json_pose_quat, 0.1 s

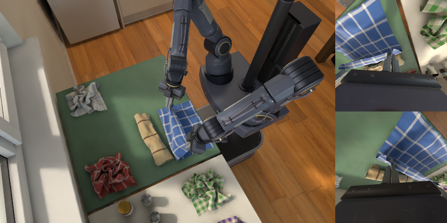R 426 -26 893, 30 20 -93, -56 83 0, 2. L 439 195 893, 30 -20 -93, 57 82 0, 3. Base. Camera 651 490 1867, -19 -44 -88, -90 44 -3
{"right": {"position": [0.426, -0.026, 0.893], "rotation": [0.173, -0.285, 0.941, 0.054], "gripper": 0.002}, "left": {"position": [0.439, 0.195, 0.893], "rotation": [0.174, 0.292, 0.939, -0.053], "gripper": 0.003}, "base": [0.000, 0.000, 0.000]}

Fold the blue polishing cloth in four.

{"right": {"position": [0.402, -0.025, 0.881], "rotation": [0.166, -0.286, 0.942, 0.053], "gripper": 0.000}, "left": {"position": [0.416, 0.196, 0.881], "rotation": [0.167, 0.293, 0.940, -0.051], "gripper": 0.005}}
